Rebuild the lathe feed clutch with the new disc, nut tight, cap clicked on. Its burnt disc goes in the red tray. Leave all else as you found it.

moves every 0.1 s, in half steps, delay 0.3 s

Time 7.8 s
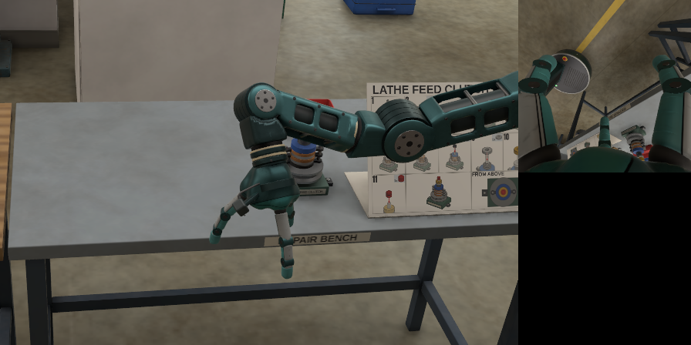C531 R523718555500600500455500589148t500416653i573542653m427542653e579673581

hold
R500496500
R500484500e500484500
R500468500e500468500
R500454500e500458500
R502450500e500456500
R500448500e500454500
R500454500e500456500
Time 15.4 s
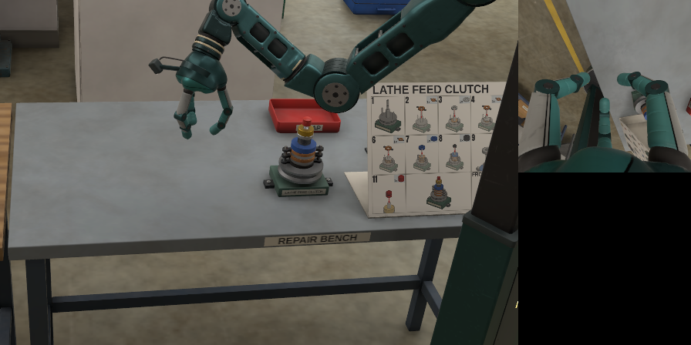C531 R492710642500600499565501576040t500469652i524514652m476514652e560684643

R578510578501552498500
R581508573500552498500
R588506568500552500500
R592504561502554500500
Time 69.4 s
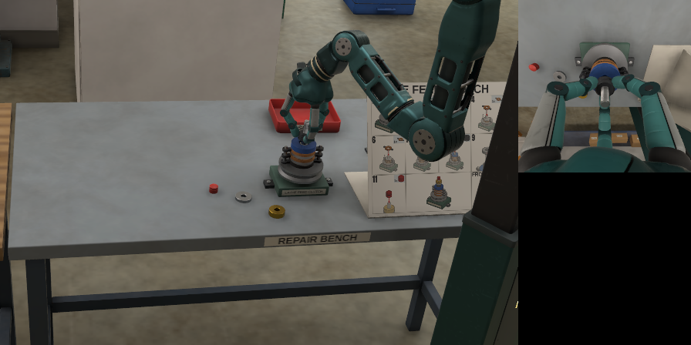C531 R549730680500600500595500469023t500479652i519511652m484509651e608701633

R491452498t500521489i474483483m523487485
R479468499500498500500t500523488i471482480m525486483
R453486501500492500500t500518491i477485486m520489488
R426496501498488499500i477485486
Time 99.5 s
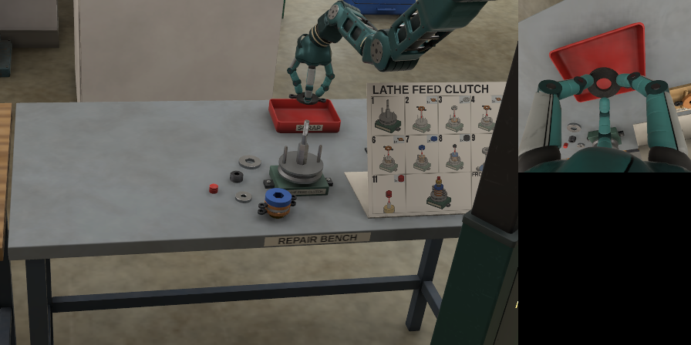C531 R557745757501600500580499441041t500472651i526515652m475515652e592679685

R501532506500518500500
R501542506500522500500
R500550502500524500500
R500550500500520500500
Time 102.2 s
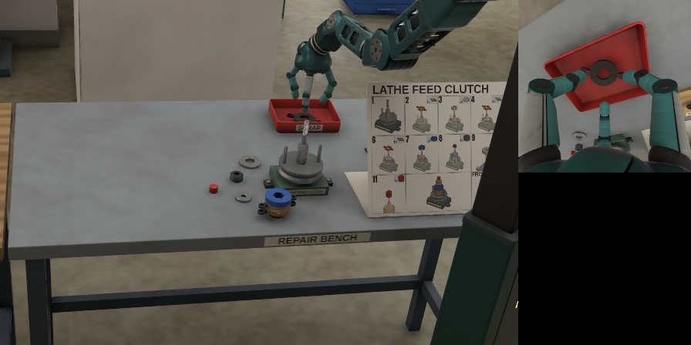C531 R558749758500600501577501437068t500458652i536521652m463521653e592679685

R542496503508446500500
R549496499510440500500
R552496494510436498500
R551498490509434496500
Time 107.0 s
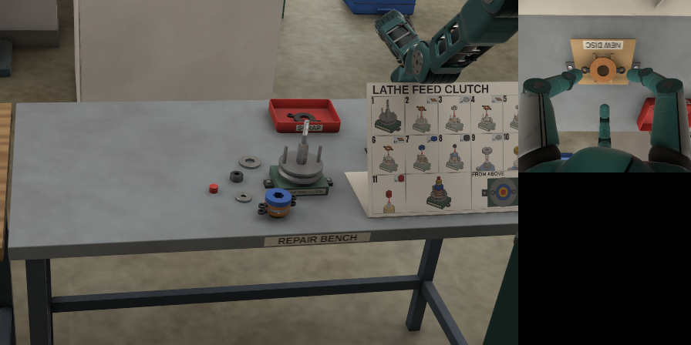C531 R616744729500600500405500532076t500454652i540523652m460523652e612679671

hold
R503516495500496500500t500504500i497498500m503498500
R503534495500494500500t500507499i492495499m508495498
R501550496500494500500t500502500i499499500m502499500
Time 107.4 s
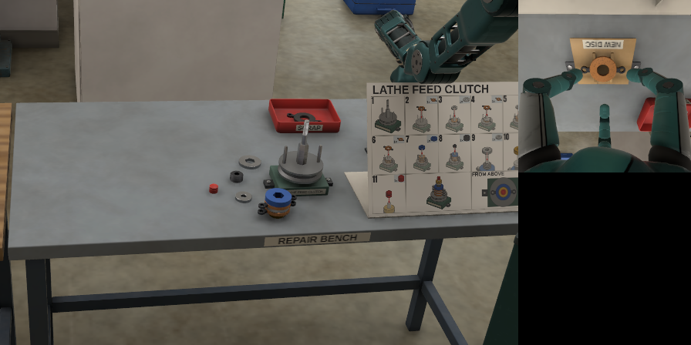C531 R615745730500600500405500532076t500454652i540523652m460523652e612679671

R500554502502494500500t500506499i493496499m507496499
R500548502t500499501i502501501m498501501
R500534500
R500520498
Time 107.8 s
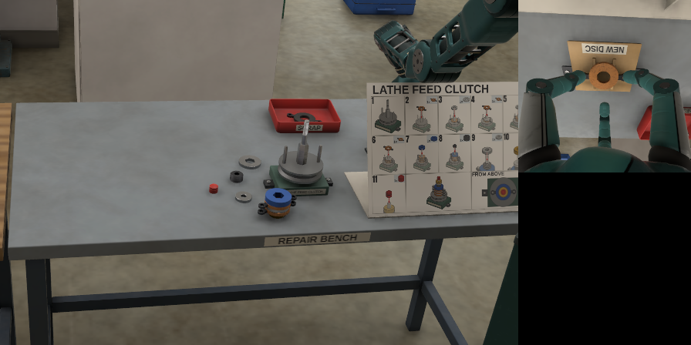C531 R615754729500600500404500527065t500459652i535520652m465520652e612678672

hold
hold
Rt500503500i497499500m502499500
Rt500506500i496497500m504497500
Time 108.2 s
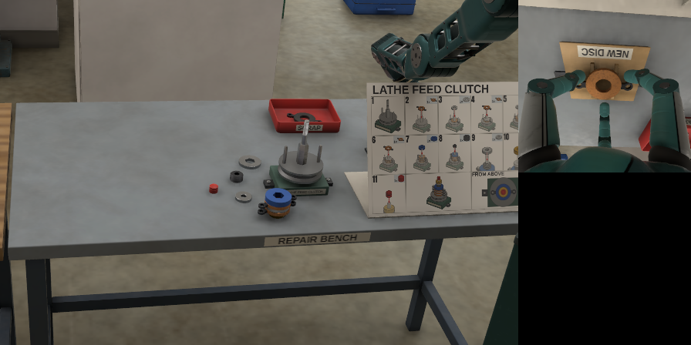C531 R615759729500600500404500527068t500458653i537521653m464521652e611676674

hold
Rt500506500i496497500m504497500
Rt500506500i496497500m504497500
Rt500506500i496497500m504497500
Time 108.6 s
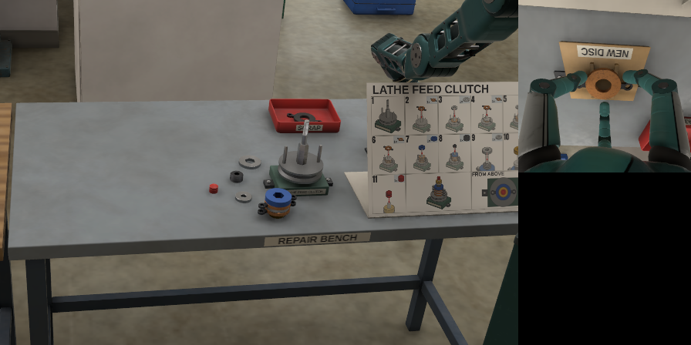C531 R615759729500600500404500527060t500463653i533519653m467519653e611676674

Rt500501500i495497500m504497500
R500500500t500506498i493496498m507496498
Rt500507497i493496497m507496497
hold
Ri494496498m506497498
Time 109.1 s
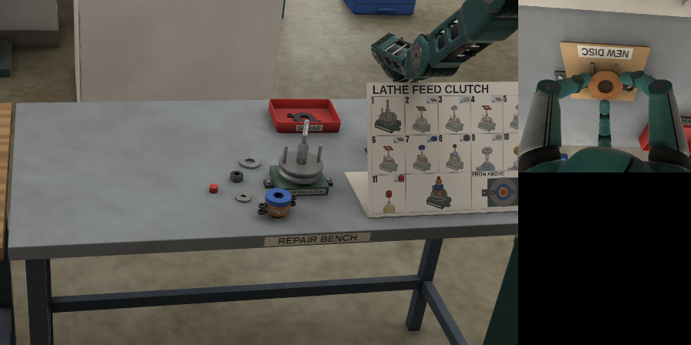C531 R615758729500600500404500527052t500467653i530517653m469518653e611676674

Rt500503500i494497499m505497499
Rt500503499i493496498m507496498
Rt500504499i492495498m508496498
R500500500t500505499i491495497m509495497
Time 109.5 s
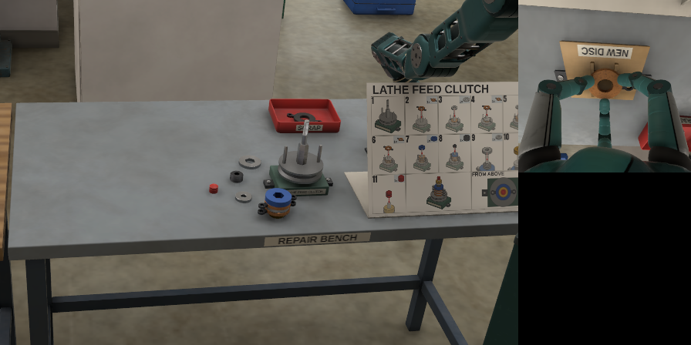C531 R615758729500600500404500527042t500474651i527516651m474515651e611676674

R500496500i489494497m510494497
R500486500t500507498i488493496m511494496
R500474500i487493495m512493495
R500458498t500508497i486492495m513492495
R500446498500502500500t500509496i485491494m514492494
R496454501502506501500t500510496i484491493m515491494
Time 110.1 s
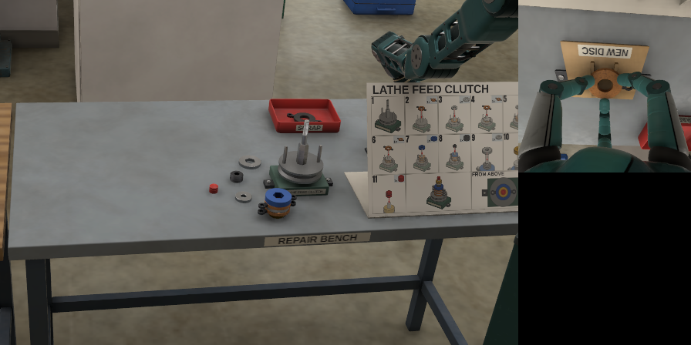C531 R615756730500600500404500527042t500474651i527515652m474515652e612678673

R491472504507510503500t500511495i483490492m516491493
R481488508511516504500t500512495i482489492m518490492
R474492510514524505500t500513495i481489491m519489492
R470494511516530508500t500514494i480488490m520489491
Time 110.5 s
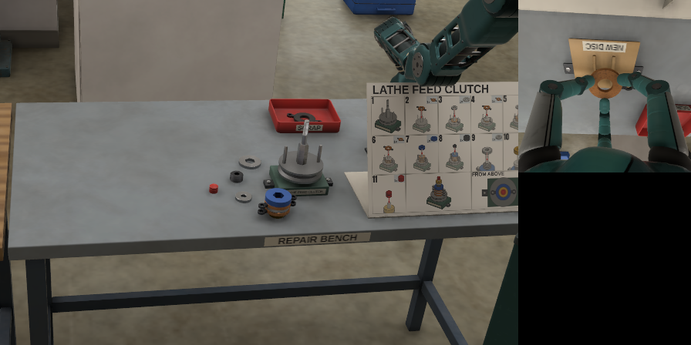C531 R615747729500600502404499530041t500474651i527515652m474515652e612680670

R468494512519532510500i479488490
R468494514519530510500t500515493i478487489m522487489
R468494514519530512500t500516493i477487488
R466492514518532514500t500517492i476486487m524486488
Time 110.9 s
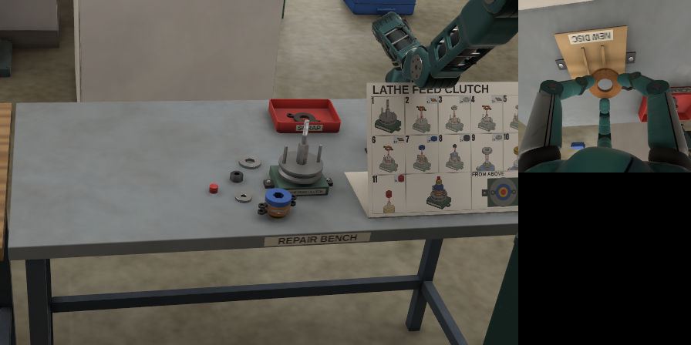C531 R609745732496599513412491546041t500474651i527515652m474515652e611681668

R464490515516532515500t500518492i475485487m525486487
R464488515516530517500i474485486m526485486
R464488513516530517500t500519491i473484485
R463488509513530520500t500520490i472484484m528484485
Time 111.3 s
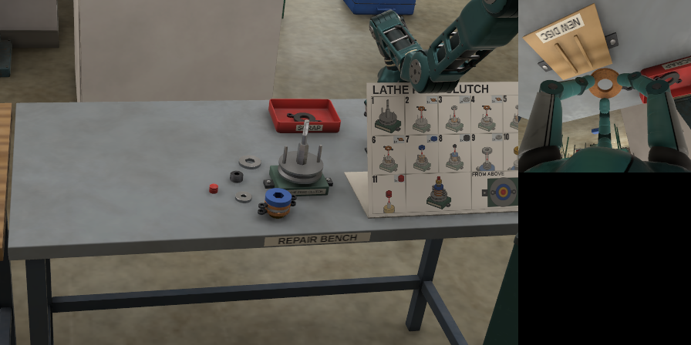C531 R602744735493596527425476562041t500474651i527515652m474515652e610682667

R463488507511532520500t500521490i471483483m528484484
R464486504509532521500t500522489i470483482m529483483
R463484500507532521500i469482482m530483482
R463484498507530521500
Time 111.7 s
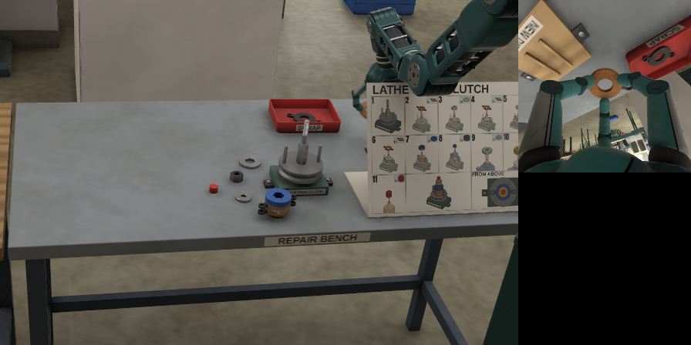C531 R595742738489592538442463572041t500474651i527515652m474515652e610683665

R460484497505530521500
R460482497504530524500
R460480497502532524500
R463480492499532523500
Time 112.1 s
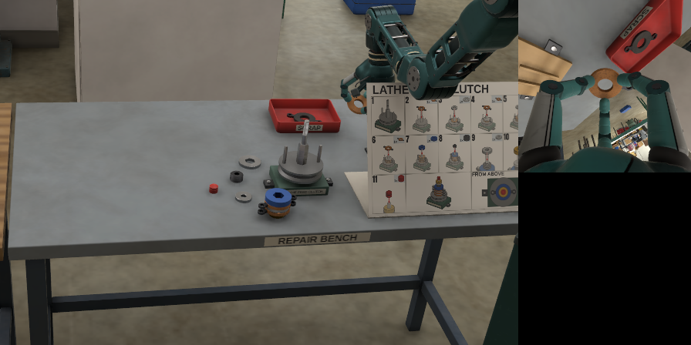C531 R586738738485587547469451581041t500474651i527515652m474515652e609685663

R464482486497530523500
R466484479493530522500
R467484475490530521500
R469482474488532519500
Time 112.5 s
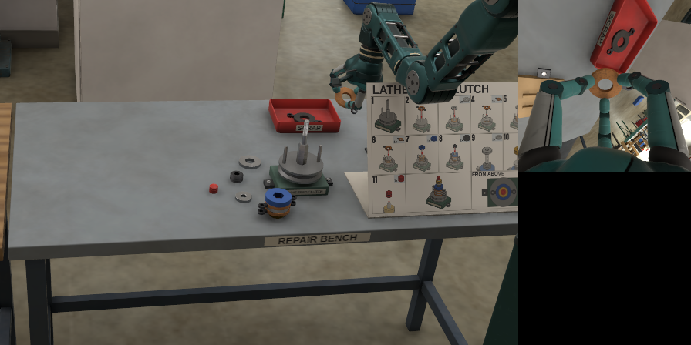C531 R578734737483584551498448585041t500474651i527515652m474515652e609686661

R469482472486532520500
R469482472486530520500
R471482472486530518500
R473482471485532516500
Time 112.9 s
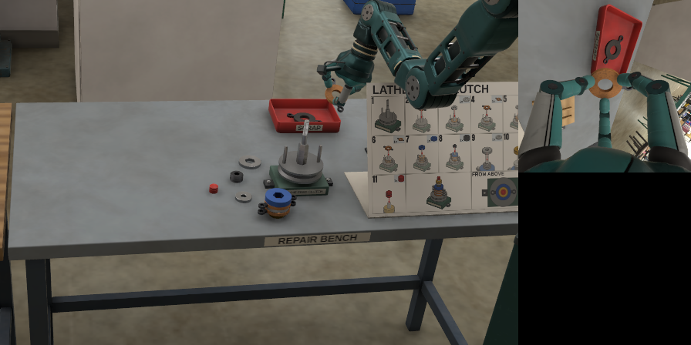C531 R571730732482585549525455586041t500474651i527515652m474515652e608688658

R474482469483532514500
R476484467483532514500
R476484467483532514500
R476484467482532512500
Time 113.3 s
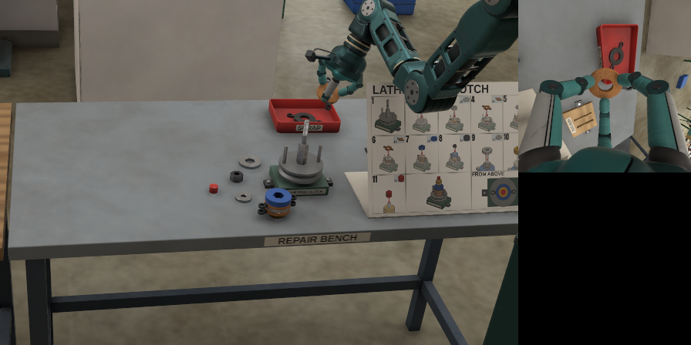C531 R565727726482588544549469582041t500474651i527515652m474515652e608689656

R476482467482532510500
R476482467482532510500
R478484466482532510500
R478484466483534508500
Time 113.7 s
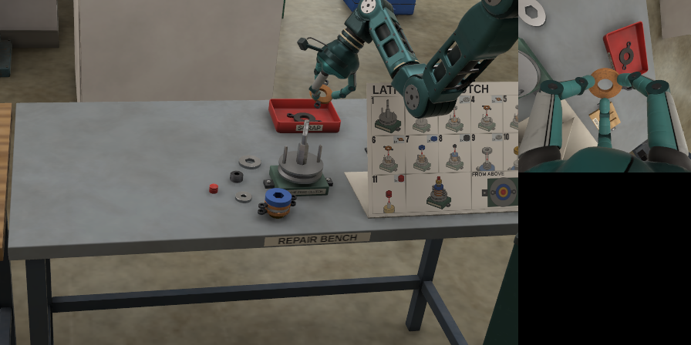C531 R560723719484592536569484571041t500474651i527515652m474515652e607690653

R479484464483534506500
R479484464483534506500
R479486462483534506500
R481486461482534504500
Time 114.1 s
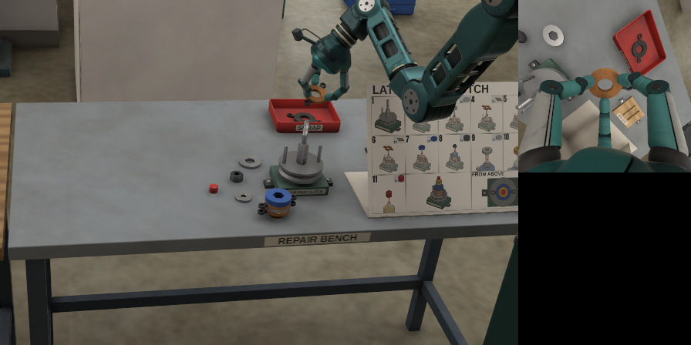C531 R555720711486595528585497553041t500474651i527515652m474515652e606691650

R483486461484534504500
R484486459484534502500
R488488456484534500500
R489488453485536499500
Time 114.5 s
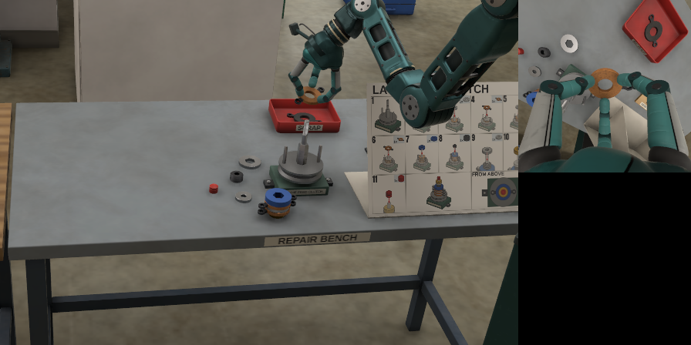C531 R551717703489597519595505530041t500474651i527515652m474515652e605692647

R491488453485536497500
R492490450485536495500
R496492449486534495500
R499492451488530494500
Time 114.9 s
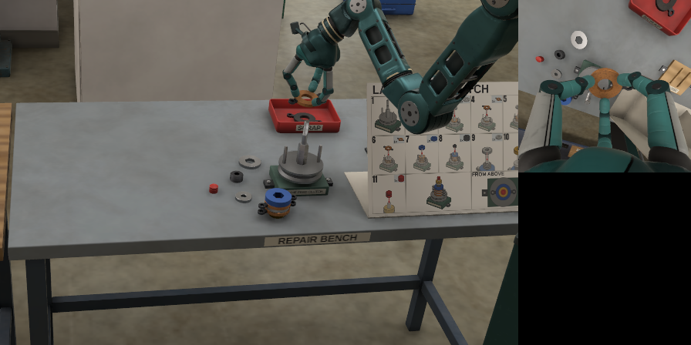C531 R549714693492599511600507504041t500474651i527515652m474515652e604694643

R501494459490526494500
R501502471493518496500
R500514484495510497500
R501534494
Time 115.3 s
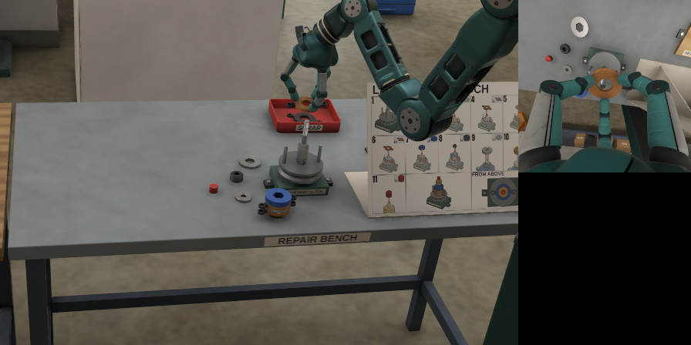C531 R548713683498600503598503480041t500474651i527515652m474515652e603695639

R500548500500502498500
R502538500
hold
hold
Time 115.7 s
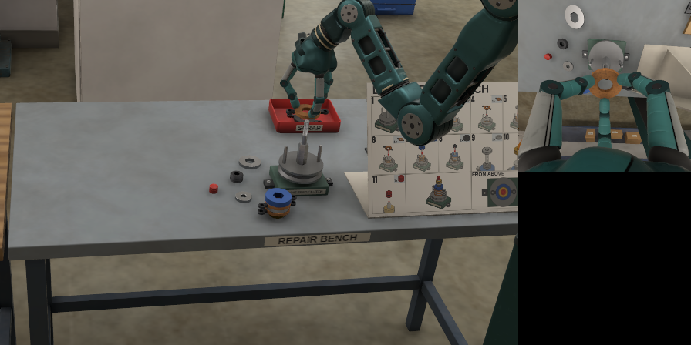C531 R548716680500600500597500474041t500474651i527515652m474515652e604696636

hold
R500528502
R500554502
R502562500
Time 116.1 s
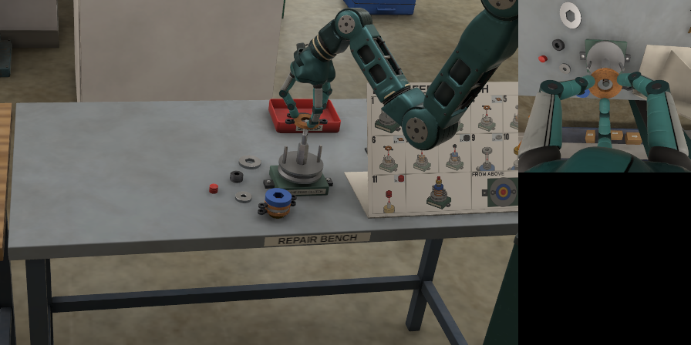C531 R549721680500600500596500473041t500474651i527515652m474515652e605696635

R500546500
R500528500
hold
hold
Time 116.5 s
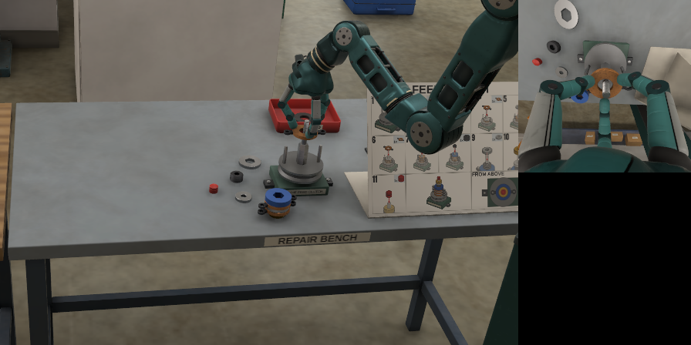C531 R549731680501600500596499473041t500474651i527515652m474515652e608698632

hold
R502500500500498500500
R502504500500496500500
R502510501
R500514500
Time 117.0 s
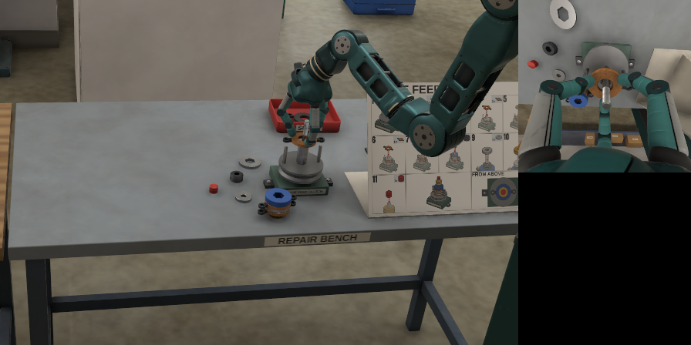C531 R549733680500600500596500473041t500474651i527515652m474515652e609698631

R500516500
R500518500
R500524500
R500528500
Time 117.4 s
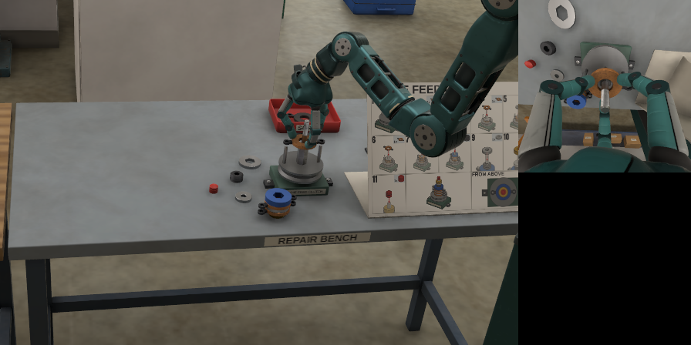C531 R549735680500600500597500475041t500474651i527515652m474515652e609698631

R500530500
R500532500
R500532500
R500528500
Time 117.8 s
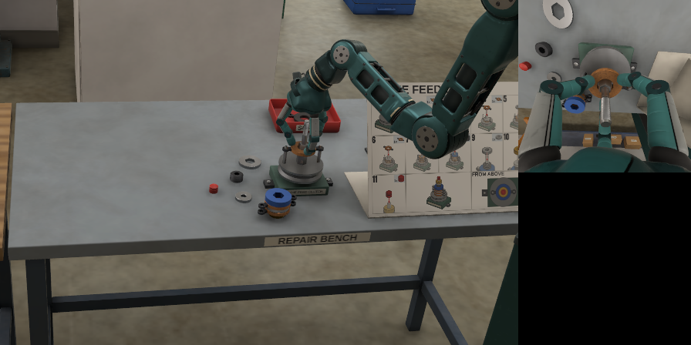C531 R549740680500600500597499475041t500474651i527515652m474515652e610698630

R500518500
hold
hold
Rm530483483
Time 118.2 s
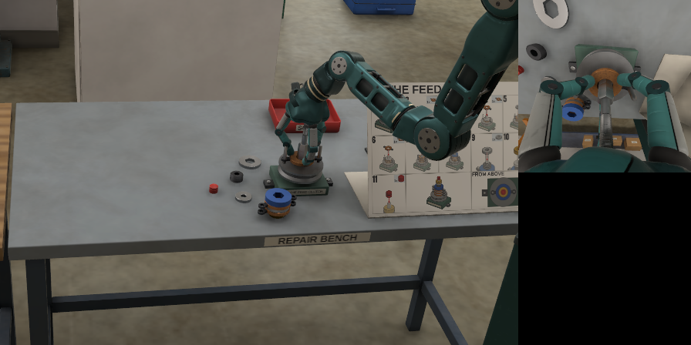C531 R549746680500600500597500475041t500474651i527515652m474515652e611699629

Rt500514493i478487488m522487489
Rt500498499i494497497m505497497
Rt500487501i507504500m493504500
Rt500485502i509505501m491505501
Rt500488502i510506502m489506502
Rt500496501i505503501m495503501
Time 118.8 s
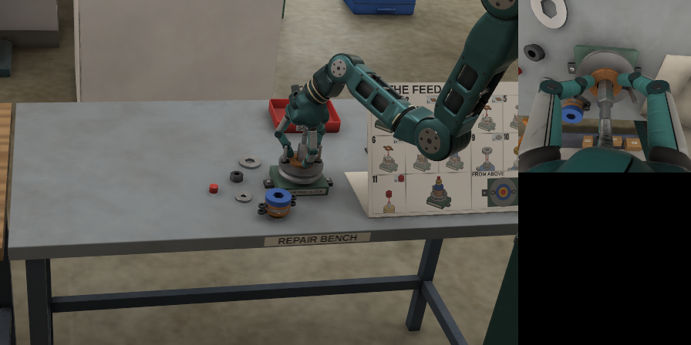C531 R549747680500600500597499475042t500473650i526515652m474515651e611699629

Ri501501500
R500496500t500498500i502501500m498501500
R500480500t500497500
R500458500
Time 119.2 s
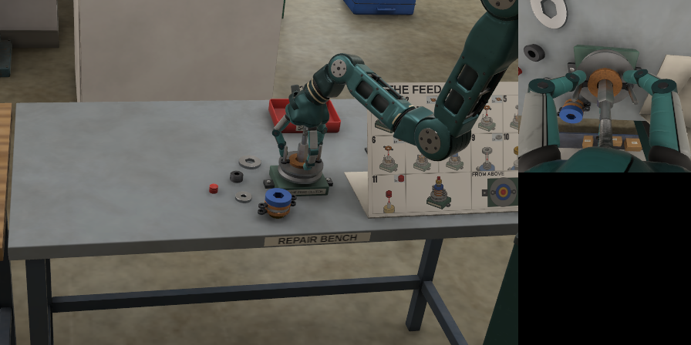C531 R549747680500600500597500475065t500459653i536521653m464521653e611699629

R500430500
R500410500
R500400500500500500500
R498406500
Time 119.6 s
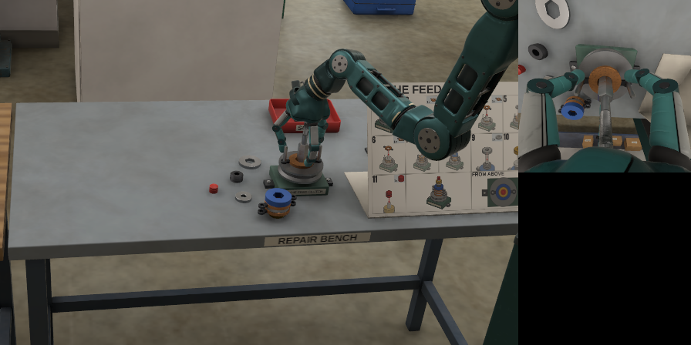C531 R549743680500600500597500475069t500457653i537521653m463521653e611699629

R495426503
R487450507
R470472521
R451488534500502500500
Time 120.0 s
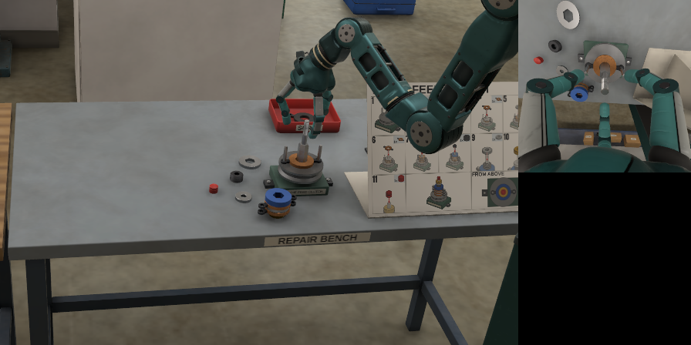C531 R549721680500600501597501475069t500456653i537521653m463521653e605696635

R431498549500504500500
R419502558500506500500
R419512558
R428526552500504502500
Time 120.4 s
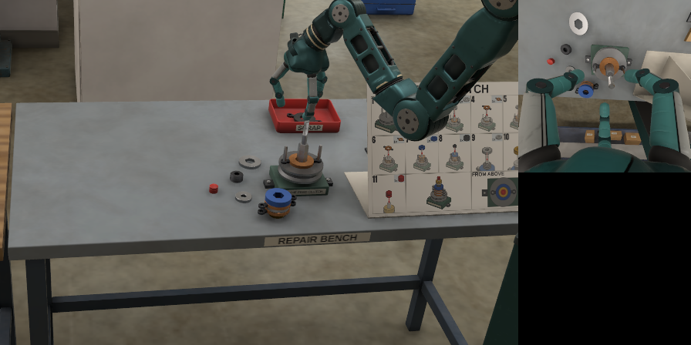C531 R541716685500600500597500474069t500456653i537521653m463521653e597692642

R446548539500504502500
R463568525502504501500
R480590513
R491604506502502501500
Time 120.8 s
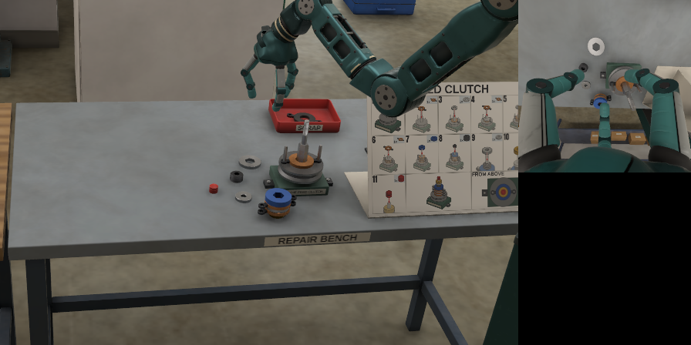C531 R527719695501600499596499471069t500456653i537521653m463521653e588685649

R498608500
R502600500500502502500
R502580500
R502556500
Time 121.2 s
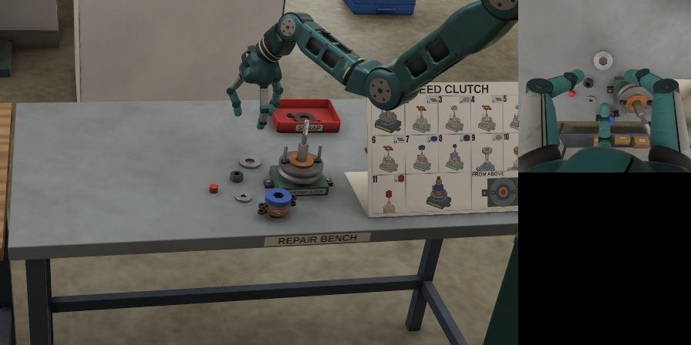C531 R521739699501600500595499469070t500456653i537521653m463521653e586684650

R502528500
hold
hold
hold
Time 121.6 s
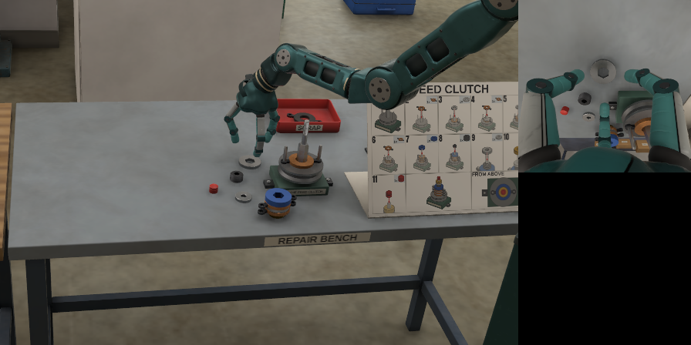C531 R522754699501600499595499469070t500456653i537521653m463521653e586683650

R494512501500502500500t500503499i497498499m503498499
R491524504t500507499i491495498m508495498
R493530504500502500500t500503499i497498499m503498499
R498530500t500499501i502501501m498501501
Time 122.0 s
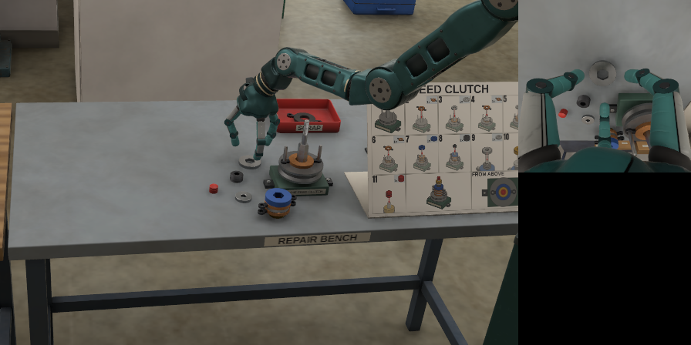C531 R522754699500600500595500468069t500457653i537521653m463521653e586683650

R500528500t500497501
R502524500
R502514500i501501500
R500506500
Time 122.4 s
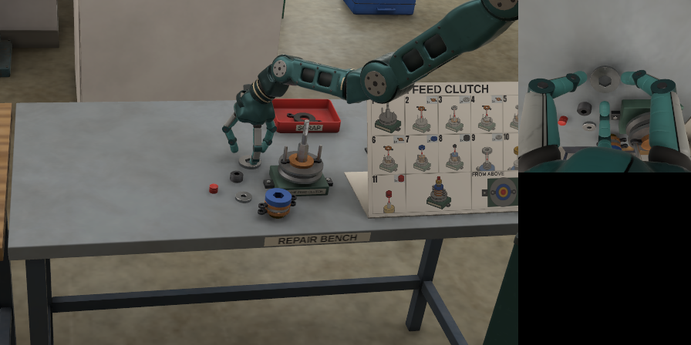C531 R520760700500600500594499467063t500459652i534520652m466520652e583680653

hold
Rt500503500i497498500m503498500
Rt500506500i495497500m505497500
hold
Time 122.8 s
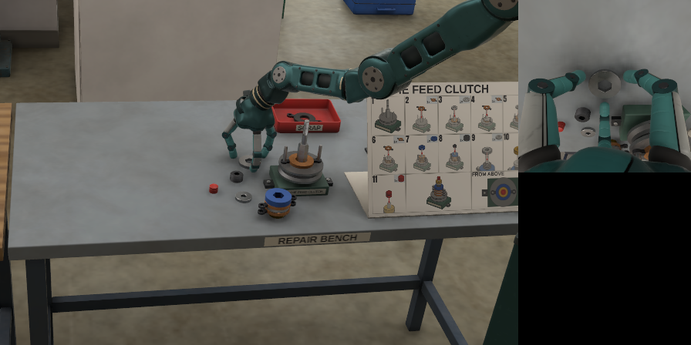C531 R521763700500600500594500467066t500459653i536521653m464521653e582679653

Rt500506500i495497500m505497500
Rt500506500i495497500m505497500
Rt500506500i495497500m505497500
Rt500501500i499500500m505497500
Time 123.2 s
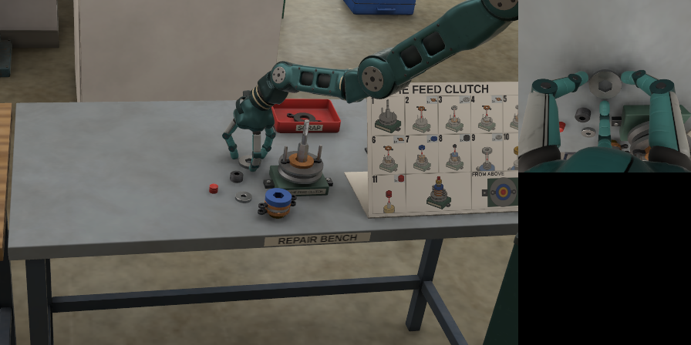C531 R520763700500600500594500467055t500464653i531518653m469518653e582679653

Rt500506498i493496498m507496498
Rt500507498i491495497m507496497
Rt500508498i490494497m507496497
Rm506496498
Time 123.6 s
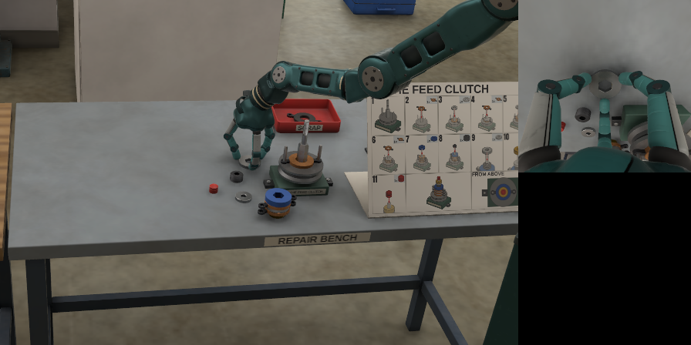C531 R520763700500600500594500467048t500468653i529517653m473516653e582679653

R500504500500500500500t500503499i493496498m507496498
Rt500503499i492495497m508495497
Rt500504499i490494497m509495497
R500500500t500505498i489494496m510494496
R500496500t500506498i488493496m511493496
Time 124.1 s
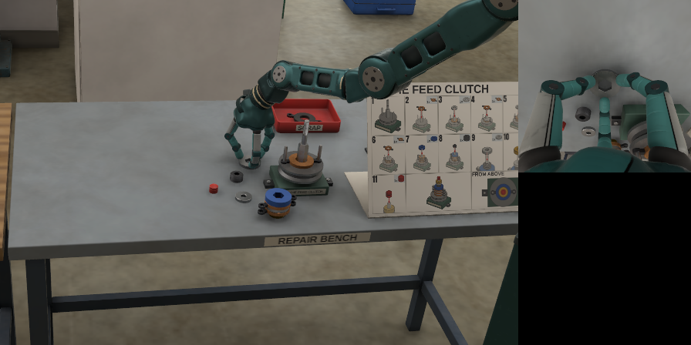C531 R520762700500600500594500467038t500475651i525514652m475514652e582679653

R500488500t500507497i487493495m512493495
R500476500t500508497i486492494m514492494
R500454500i485491493
R502432500t500509496i484491492m516491493
R500410500t500510496i483490492m517490493
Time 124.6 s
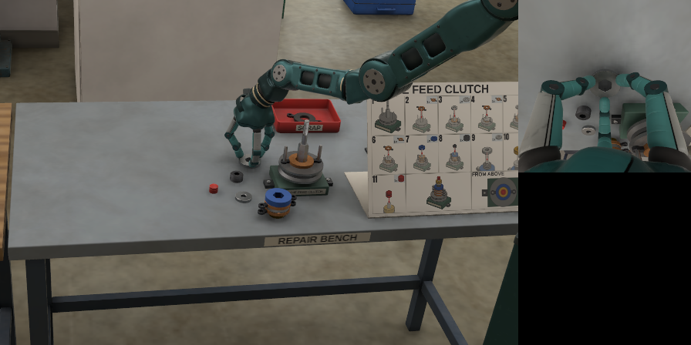C531 R520761700500600500595500467038t500475651i525514652m476514652e583680653

R500400500t500511495i482489491m518490492
R498394500t500512495i481489491m519489491
R500394500t500513494i480488490m520488490
R505396495t500514494i479488489m521488489
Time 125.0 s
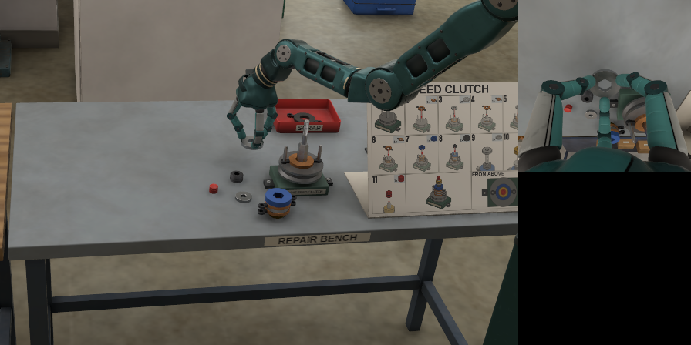C531 R521746700500600500594500467038t500475651i525514652m476514652e586684650

R514404491i478487488m522487488
R530422479t500515493i477486488m523487488
R546442469t500516493i476486487m524486487
R565466454500498498500t500517492i475485486m525486486
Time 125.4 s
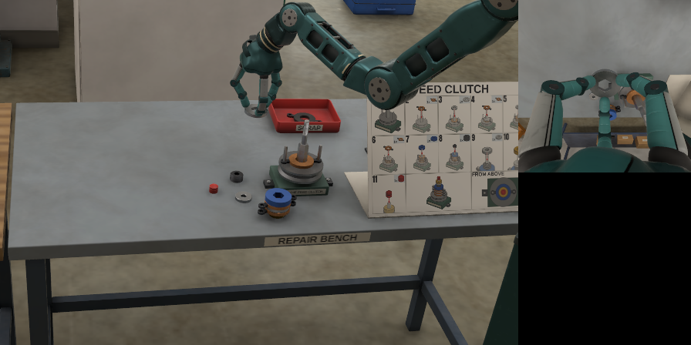C531 R522722699500600500594500467038t500475651i525514652m476514652e586683650

R577482445t500518491i474485485m526485485
R581494442t500519491i473484484m527484484
R577500445
R560504457t500520490i471483483m529483483
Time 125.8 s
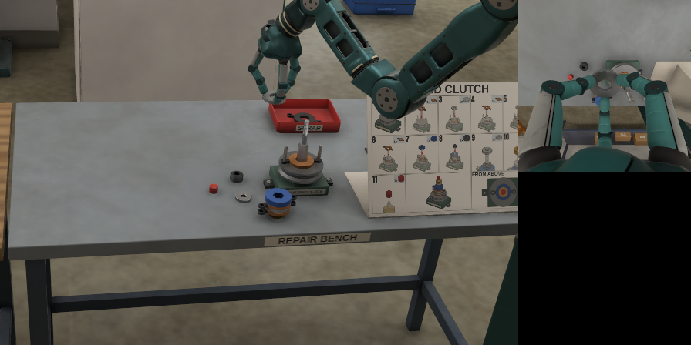C531 R534713690500600501595501468038t500475651i525514652m476514652e593689645

R540510470t500521490i470483482m530483482
R521528485t500522489i469482481m530482481
R509548494
R501564498
